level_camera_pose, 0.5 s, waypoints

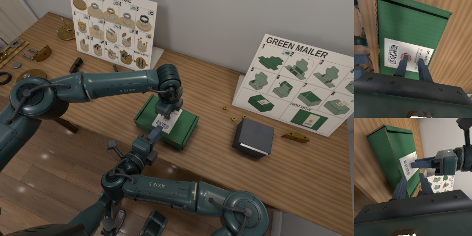R -52 534 195, 42 42 80, 20 -91 37, 34. L -13 563 290, 0 100 1, 47 -1 88, 28. Base. Camera 648, 3 90 43, 100 -3 0
R487634299542542580520409537034 L497641322500600501547499588028 B500500500

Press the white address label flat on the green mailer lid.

R506621291533571562533430563062 L493639315500600501547499588028
